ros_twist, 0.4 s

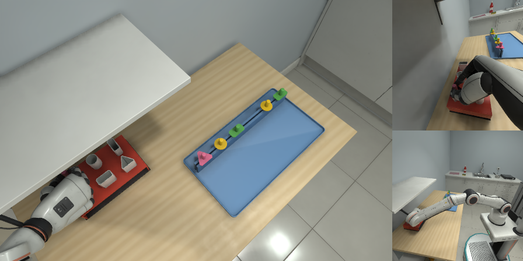R 923 -86 119, 68 -24 -70, -34 -94 -1, 2, tips 22 48 176, 23 80 179, 9 64 92, -15 60 82, -31 59 74. Base. Camera 464 -120 839, 26 -37 -89, -84 -55 -2

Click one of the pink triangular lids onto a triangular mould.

twist: {linear: {x: -0.004, y: 0.005, z: -0.049}, angular: {x: 0.00, y: 0.00, z: 0.00}}
gripper: {position: 0.000}
thumb: {thumb_x: 0.000, thumb_y: 0.000, thumb_z: 0.000}
index: {index_x: 0.000, index_y: 0.000, index_z: 0.000}
middle: {middle_x: 0.000, middle_y: 0.000, middle_z: 0.000}
ring: {ring_x: 0.000, ring_y: 0.000, ring_z: 0.000}
little: {little_x: 0.000, little_y: 0.000, little_z: 0.000}
cmd_vel: {linear: {x: 0.000, y: 0.000}, angular: {z: 0.000}}
